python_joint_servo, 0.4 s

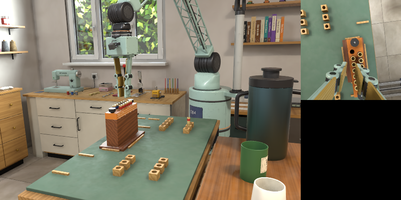R joints -17 35 92 0 52 -3, 809 244 252, 1 1 -100, 34 -94 -1, 26. Torso joints 175. Base. Camera 1357 1271 453, -55 -81 -20, -83 56 -3
arm.servo_j([-0.301, 0.608, 1.605, 0.008, 0.914, -0.051])
arm.gripper.move(0.026)
torso.move(0.175)
base.move(0.000, 0.000, 0.000)

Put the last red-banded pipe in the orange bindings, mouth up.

arm.servo_j([-0.356, 0.535, 1.833, 0.014, 0.774, -0.185])
arm.gripper.move(0.029)
